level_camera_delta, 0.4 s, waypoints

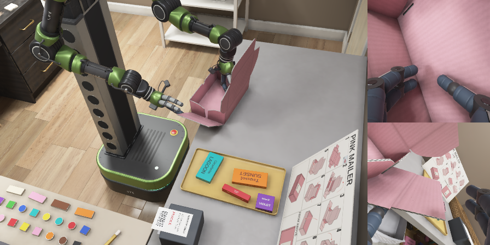R -93 1003 948, 83 11 -54, -16 -89 -42, 113, tips 0 -67 144, 12 63 147, -12 63 147. L 107 1068 1096, 10 82 -57, -41 56 72, 29, tips 0 21 144, 12 -24 147, -12 -24 147. Base. Camera 1096, -7 75 66, 100 9 0

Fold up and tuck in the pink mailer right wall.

R534487523508476493442t500538502i500473502m500474502 L496516502500500501536t500536503i500500500m500500500 B500500500
